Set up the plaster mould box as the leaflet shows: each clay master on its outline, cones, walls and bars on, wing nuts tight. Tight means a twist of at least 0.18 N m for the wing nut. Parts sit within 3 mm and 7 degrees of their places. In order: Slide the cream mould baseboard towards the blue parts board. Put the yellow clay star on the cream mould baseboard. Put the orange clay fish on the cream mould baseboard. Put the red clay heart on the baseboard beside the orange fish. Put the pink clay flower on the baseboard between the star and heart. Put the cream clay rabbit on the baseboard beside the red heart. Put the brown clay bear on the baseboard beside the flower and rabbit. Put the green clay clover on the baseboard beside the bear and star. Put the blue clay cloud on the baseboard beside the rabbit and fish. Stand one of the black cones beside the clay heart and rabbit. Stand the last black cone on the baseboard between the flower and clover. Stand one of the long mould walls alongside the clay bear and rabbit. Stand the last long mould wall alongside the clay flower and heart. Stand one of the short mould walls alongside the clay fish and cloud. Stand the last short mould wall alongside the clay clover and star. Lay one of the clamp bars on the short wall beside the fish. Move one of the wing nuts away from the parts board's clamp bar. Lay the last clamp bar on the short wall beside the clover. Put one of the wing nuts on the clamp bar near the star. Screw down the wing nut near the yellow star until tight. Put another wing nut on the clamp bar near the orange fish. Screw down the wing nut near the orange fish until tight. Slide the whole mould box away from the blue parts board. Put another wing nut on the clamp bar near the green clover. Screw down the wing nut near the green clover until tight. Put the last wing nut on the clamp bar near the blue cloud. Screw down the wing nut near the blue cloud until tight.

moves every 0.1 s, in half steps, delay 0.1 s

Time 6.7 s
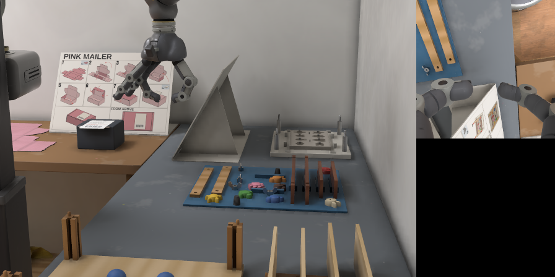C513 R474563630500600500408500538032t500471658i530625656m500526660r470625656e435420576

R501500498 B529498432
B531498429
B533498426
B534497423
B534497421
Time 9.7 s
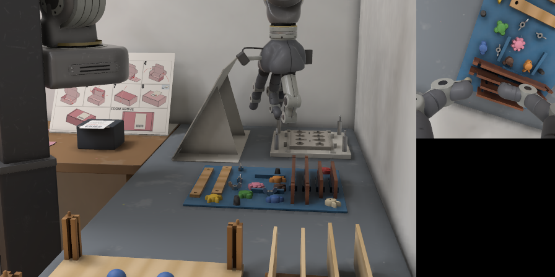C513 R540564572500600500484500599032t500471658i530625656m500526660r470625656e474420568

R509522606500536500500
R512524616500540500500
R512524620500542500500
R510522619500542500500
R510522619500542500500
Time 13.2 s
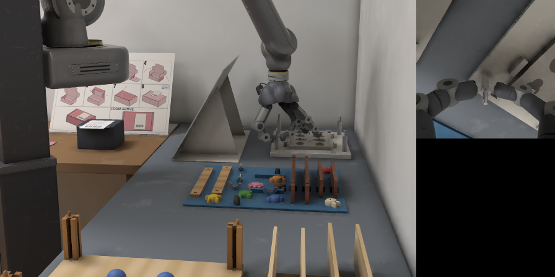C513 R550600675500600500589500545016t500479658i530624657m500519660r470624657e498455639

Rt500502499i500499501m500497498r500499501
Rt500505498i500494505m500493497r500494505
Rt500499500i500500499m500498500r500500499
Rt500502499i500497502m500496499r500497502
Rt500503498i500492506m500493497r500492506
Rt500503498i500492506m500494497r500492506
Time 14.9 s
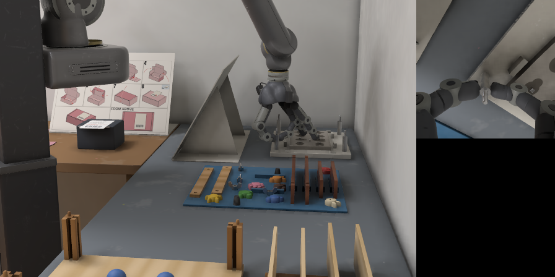C513 R550600675500600500589500545011t500481658i530617664m500516660r470617663e498454639

R480502474i500503497m500499500
R469502461i500505496m500499499r500506495
R463502454i500505496m500494498
R471502472i500508493m500491496
Ri500505496
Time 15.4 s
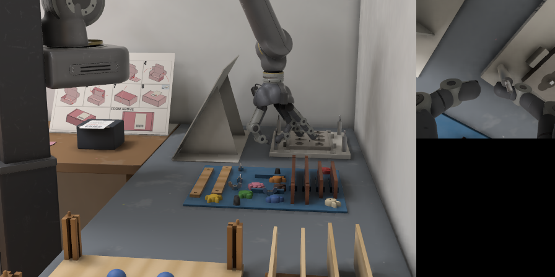C513 R543600667500600501589500545013t500481658i530622660m500518661r470625657e496449635

Ri500502498m500499500
Rm500501501
hold
R497500497i500502498m500501500 B500500500
R491500490i500503497
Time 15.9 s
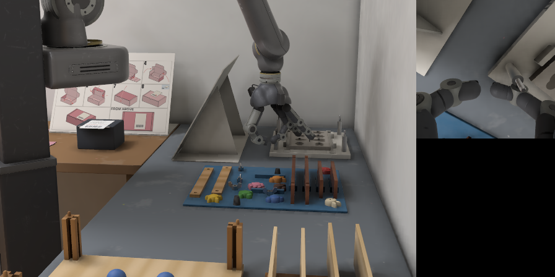C513 R543600666500600500589500545012t500481658i530622659m500516660r470625657e496449635

R483498480
R473498467
R468500458
R468500458
R472500464
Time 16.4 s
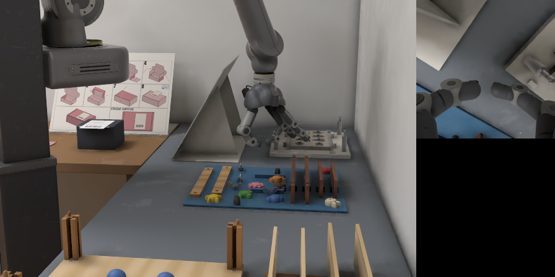C513 R537600658500600501589499545012t500481658i530622659m500517660r470625657e495444631

R480500476
R488500486
hold
hold
R505490509500508500500t500502500i500502498m500498500
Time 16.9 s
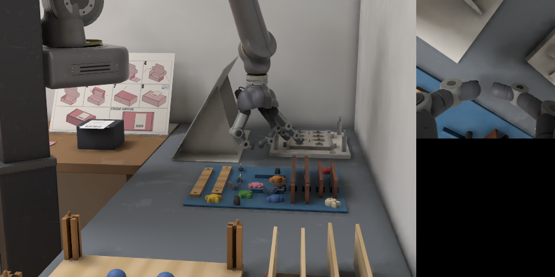C513 R533600654500600501589499545012t500481658i530622659m500517660r470625657e495443630

R513478521500518500500t500505500m500495500
R525458539500530500500
R537444555500544500500t500505500i500503497m500495500
R549448573499560502500t500504500m500495500
R554464582499566502500t500504500m500495500
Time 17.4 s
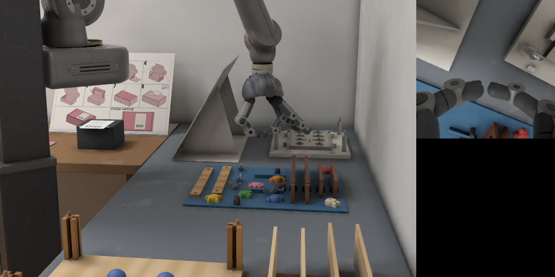C513 R538592662501600501597499523003t500486658i530621660m500512660r470625657e490440634

R551492578498562499500t500504500m500496500
R543516564499552497500t500501499m500497499r500499501
R525540539501532498500t500502498i500501499m500496498r500497503
R512552514503512499500i500499501r500495505
R503550499501502498500i500498502r500494505
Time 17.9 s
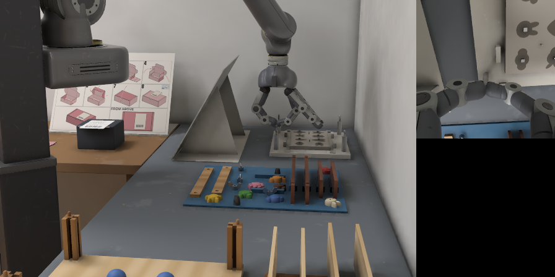C513 R550591680500600499596500471000t500488658i530620661m500509661r470624657e489451648

R499538497i500498501r500495504
R498522499i500498501
Ri500499501
Ri500495504r500502498
Ri500495504
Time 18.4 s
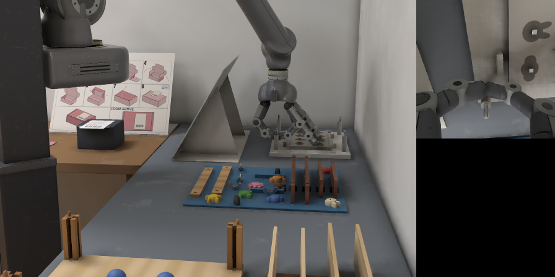C513 R550600680500600500596499470000t500489658i530618663m500508660r470614666e492457650

R500500500500502500500t500501499i500499501m500497498
R501500498502506501500i500501499r500504497
R502500496502512501500
R501498492500520500500i500501499
R498500490499522502500i500499501m500498499
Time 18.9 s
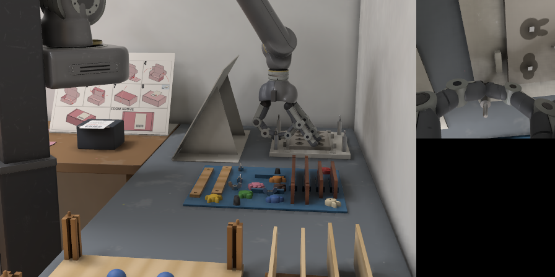C513 R551600679500600500594500466000t500488658i530614666m500508660r470613667e492457649

R492500483499514502500i500498501
R484500476500506500500t500502499i500499500m500496498
R473500462t500505497m500492495r500502499
R464502452t500507496i500494504m500488493r500499501
R461502449t500507496i500492505m500487493r500496502
